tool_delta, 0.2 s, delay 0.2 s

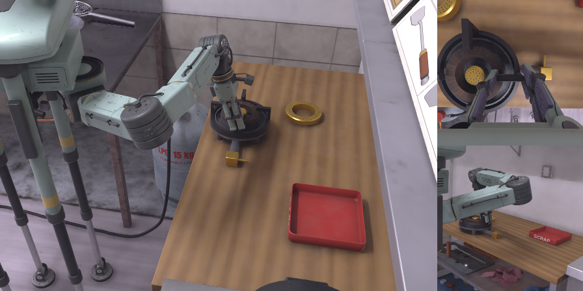R 72 812 1137, 31 95 -5, -17 0 -99, 46. Base. Camera 912, 1 63 78, 100 -2 0

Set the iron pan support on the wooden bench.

R507490479485500495490 B500500500
